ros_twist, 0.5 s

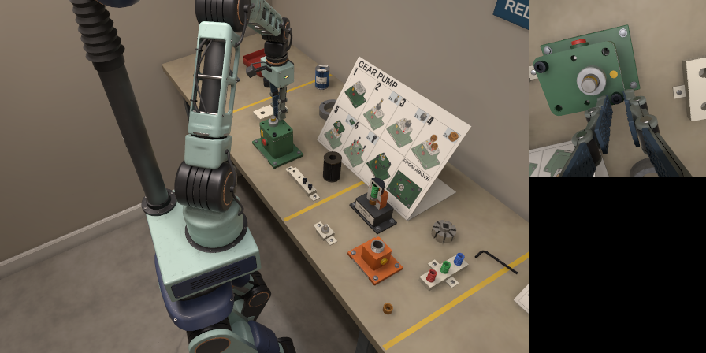R 357 392 981, 0 1 -100, -18 98 1, 19. Base. Camera -48 -648 1805, 22 67 -71, 93 -37 -6

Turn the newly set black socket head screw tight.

twist: {linear: {x: -0.010, y: 0.010, z: 0.001}, angular: {x: 0.00, y: -0.01, z: 2.22}}
gripper: {position: 0.019}
cmd_vel: {linear: {x: 0.000, y: 0.000}, angular: {z: 0.000}}
